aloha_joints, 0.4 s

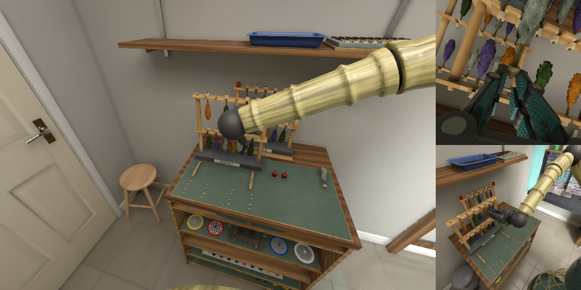R joints 129 18 60 120 -135 -77 114, 761 55 327, 93 -5 -36, 3 100 -6, 16. Torso joints 646. Camera 135 18 649, 78 17 -60, 21 -98 0
[2.251, 0.317, 1.039, 2.100, -2.353, -1.351, 1.984, 0.14, 0.646]

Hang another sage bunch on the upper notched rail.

[2.238, 0.140, 1.051, 1.960, -2.496, -1.467, 2.086, 0.13, 0.644]
